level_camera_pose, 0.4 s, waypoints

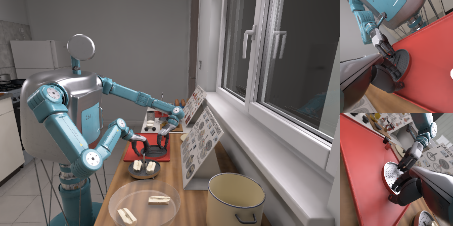R -155 552 1051, 13 99 -1, 86 -11 50, 18, tips 15 31 124, 21 63 125, 4 64 125. L -36 552 1142, -3 99 -12, 70 11 70, 19, tips 15 -30 124, 21 -63 125, 4 -64 125. Base. Camera 573, 0 29 96, 100 -1 0
R461638513513599499586489550018t500500500i500500500m500500500 L491638536497599488570511570019t500500500i500500500m500500500 B500500500

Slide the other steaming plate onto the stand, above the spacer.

R461639513513599499586489550015t500502500i500497500m500496500 L491639536497599488570511571014t500496500i500503500m500503500
